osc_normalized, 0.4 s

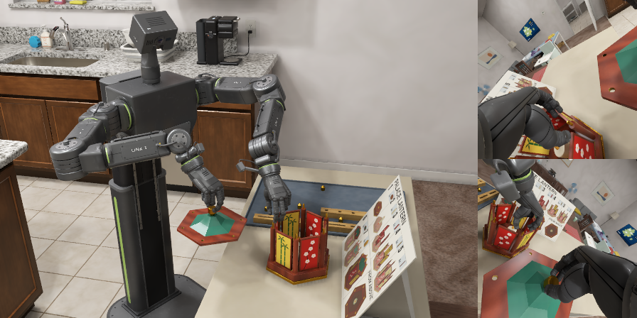R 555 -175 251, 0 1 -100, 99 17 0, 15, tips 15 24 105, 18 52 105, 4 52 106, -8 34 56, -18 33 50. L 644 -21 190, 2 -3 -100, -94 35 -2, 31, tips 12 -17 104, 19 -61 106, 5 -61 105, -8 -34 56, -18 -33 50. Base. Camera 1498 -970 979, -65 62 -43, 70 72 -2

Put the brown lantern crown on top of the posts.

[0.277, 0.487, 0.044, 0.002, -0.011, 0.023, 0.99, 0.000, 0.000, 0.000, 0.000, 0.000, 0.000, 0.000, 0.000, 0.000, 0.000, 0.000, 0.000, 0.000, 0.000, 0.000, -0.223, 0.525, 0.041, 0.009, 0.009, -0.091, 0.25, -0.001, -0.006, -0.001, 0.000, 0.000, 0.000, 0.000, 0.000, 0.000, 0.000, 0.000, 0.000, 0.000, 0.000, 0.000, 0.000, 0.000, 0.000]
